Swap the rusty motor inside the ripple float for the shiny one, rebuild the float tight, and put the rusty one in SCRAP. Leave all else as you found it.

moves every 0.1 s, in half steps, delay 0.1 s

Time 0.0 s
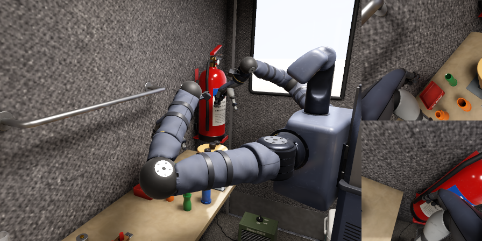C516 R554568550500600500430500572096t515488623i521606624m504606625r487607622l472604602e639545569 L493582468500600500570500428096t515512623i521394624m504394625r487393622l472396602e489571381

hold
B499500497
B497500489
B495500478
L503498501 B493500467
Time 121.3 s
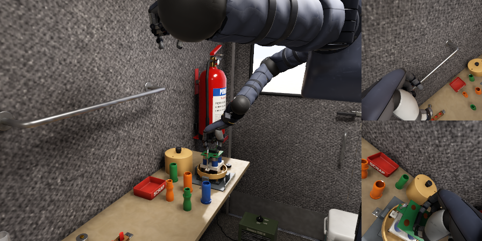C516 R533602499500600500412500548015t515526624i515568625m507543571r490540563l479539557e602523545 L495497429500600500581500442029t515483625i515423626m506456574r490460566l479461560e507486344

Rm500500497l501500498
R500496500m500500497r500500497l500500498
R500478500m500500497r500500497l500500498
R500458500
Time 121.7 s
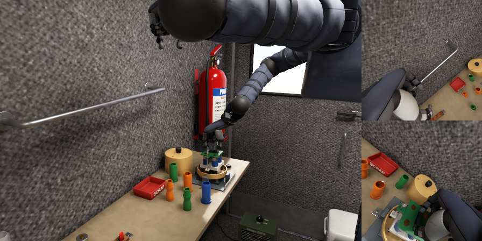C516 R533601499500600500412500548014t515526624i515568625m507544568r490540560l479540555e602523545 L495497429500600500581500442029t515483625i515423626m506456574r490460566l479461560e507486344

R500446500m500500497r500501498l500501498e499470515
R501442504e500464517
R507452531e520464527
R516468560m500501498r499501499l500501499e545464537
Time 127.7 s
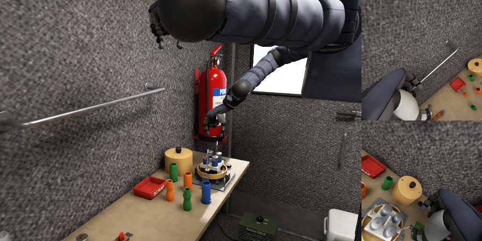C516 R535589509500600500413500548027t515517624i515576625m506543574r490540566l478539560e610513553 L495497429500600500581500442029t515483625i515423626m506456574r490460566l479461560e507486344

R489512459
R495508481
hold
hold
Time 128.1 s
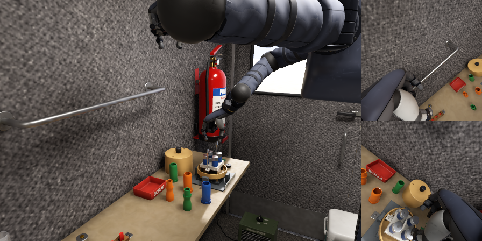C516 R533591499500600500412500548027t515517624i515576625m506543574r490540566l478539560e603517548 L495497429500600500581500442029t515483625i515423626m506456574r490460566l479461560e506486344

hold
R502522499
R502546499501500497500
R502562499e496528484
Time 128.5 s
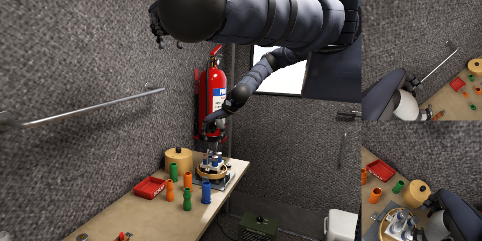C516 R533592499500600500413500548027t515517624i515576625m506543574r490540566l478539560e603518548 L495497429500600500581500442029t515483625i515423626m506456574r490460566l479461560e506486344

R500566500e498530484
R500564500e500532483
R500554500e501528485
R500538500e500520489
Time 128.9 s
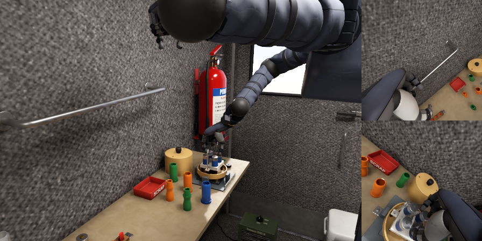C516 R533606499501600500412501548027t515517624i515576625m506543574r490540566l478539560e602525544 L495497429500600500581500442029t515483625i515423626m506456574r490460566l479461560e507486344

R502526499t500504500i500496500e502512493
Rt500512500i500488500
R500502500
R500500500t500507500i500495500
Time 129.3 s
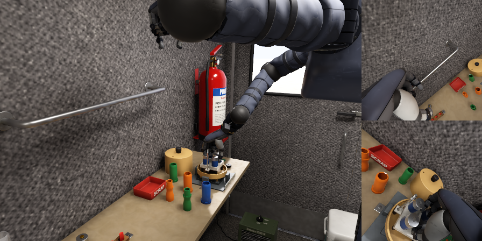C516 R533612499501600500412501548021t515522624i515572625m506543574r490540566l478539560e603528542 L495497429500600500581500442029t515483625i515423626m506456574r490460566l479461560e507486344

Rt500503499i501496499r500500499l501500499
Rt501508498i502490497m500500497r500500497l501500497
Rt501514496i502483495
Rt501514496m500500497r500500497l501500497
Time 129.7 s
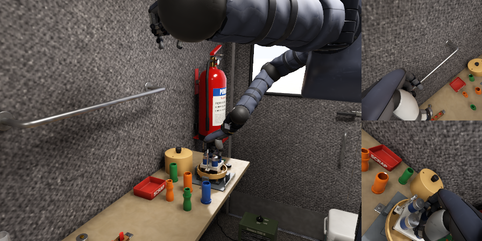C516 R533612499501600500413501548013t515527624i516566625m506543573r490540565l479539559e602528542 L495497429500600500581500442029t515483625i515423626m506456574r490460566l479461560e507486344

Rt501516495i502484495m500500497r500500497l500500497
Rm500500497r500500497
Rm500500497r500500497l500500498
R500496500m500500497r500500497l500501498
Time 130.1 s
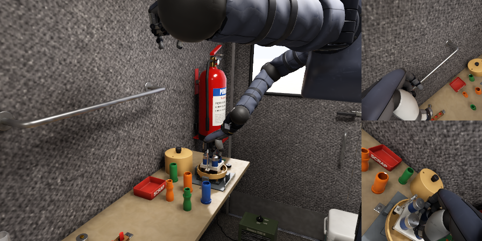C516 R533612499501600500413501548012t515527624i515565625m506544569r490540561l479539555e602528542 L495497429500600500581500442029t515483625i515423626m506456574r490460566l479461560e507486344

R500478500
R500458500m500500497r500501498l500501498 L503502501
R500446500 L509514512
R500440500e498468518 L515530524498500501500
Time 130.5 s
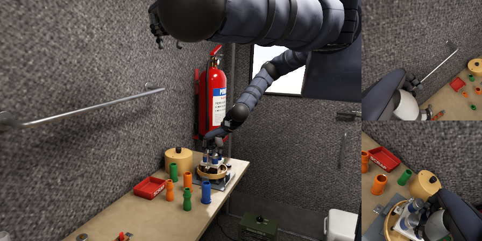C516 R533608499501600500413501548012t515528624i515565625m506544566r490540558l479540553e603526544 L495497430500600500581500442029t515483625i515423626m506456574r490460566l479461560e507486344

R500438500m500501498r499501499l500501499e498464518 L523550539497502503500
R500440500e500466517 L527566552
R500442500e498470513 L532574559497502503500
R501444504500498500500t502516496m500501499r500501499e501468515 L535578560497504503500
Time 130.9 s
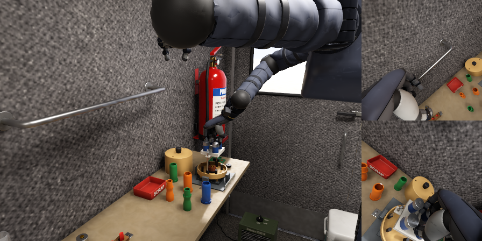C516 R533595499500600500412500548012t515528624i515565625m506544563r490541557l478541551e603520547 L499507437499600498581500441029t515483625i515423626m506456574r490460566l479461560e503489350

R508446516500496500500e517464524 L535580562497504503500
R520452531500492500500e535462532 L535580562
R534470552500486500500e559462540 L537578561497504503500
R542488568500482500500e580464543 L537578561497504503500
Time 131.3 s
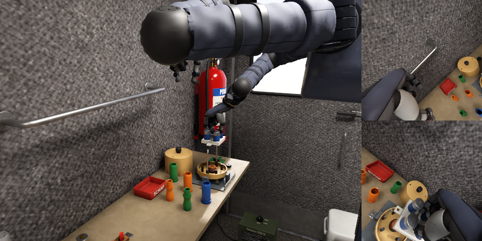C516 R535584502500600500411500546013t516527624i515565625m506545562r490542556l478542551e606512552 L506525450497600496580500440029t515483625i515423626m506456574r490460566l479461560e497496365

R545494575498480501500e591464539 L537578561497504503500
R546496575500480500500e591462533 L535578560497504503500
R546494575500480500500 L535578560497502503500
R546494573500480500500 L534580558497502503500
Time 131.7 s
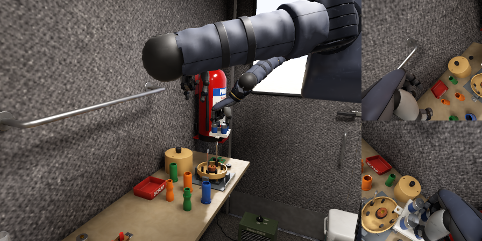C516 R544583518500600500405500532013t516527624i515565625m506545562r490542556l478542551e624505560 L514542464494600493578500437029t515483625i515423626m506456574r490460566l479461560e495505382

R544494573500480500500 L535580560497504503500
R545496575500480500500 L535578560
R545496575500480500500e567460503 L535578560499504503500e523540568
R546494575500480500500 L535578560497504503500e525536568
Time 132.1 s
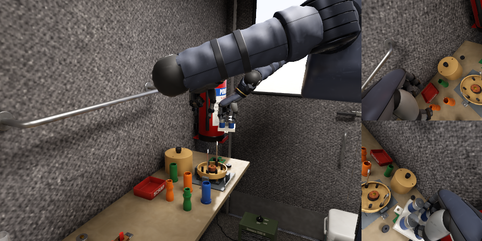C516 R554582534500600500402500518013t516527624i515565625m506545562r490542556l478542551e643498563 L521559477493599491576500435029t515483625i515423626m506456574r490460566l479461560e498516398

R543494572500480500500e554470495 L534578558497504503500e530538566
R541496566500482500500e549484495 L534578558499502503500e535538562
R533494554500486500500e540490494 L532576559499502503500
R523496539500488500500e526496495 L531570555499504503500
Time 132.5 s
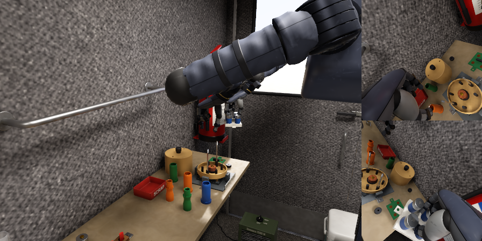C516 R564582550500600500400500503013t516527624i515565625m506545562r490542556l478542551e655491562 L528577490490599488575500434029t515483625i515423626m506456574r490460566l479461560e505524412

R511496519e514500497 L523558539499502503500
Re508506497 L513544523
L505524509
L502506499500502500500
